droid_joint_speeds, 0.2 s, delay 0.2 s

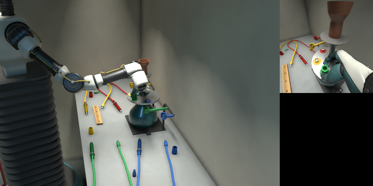R joints 36 38 65 76 -87 -19, 531 -379 221, -19 52 -83, 94 34 -1, 28, tips 15 25 125, 24 68 126, 6 68 126, -10 40 66, -21 39 59. Torso joints 432. Base. Camera -151 -1603 922, 45 77 -44, 87 -50 1

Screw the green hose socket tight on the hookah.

[0.00, 0.00, 0.01, 0.00, 0.00, 0.01, 0.74, 0.000, 0.008, 0.000, 0.000, -0.015, 0.000, 0.000, -0.009, 0.000, 0.000, 0.000, 0.000, 0.000, 0.000, 0.000, 0.000, 0.000, 0.000, 0.00]
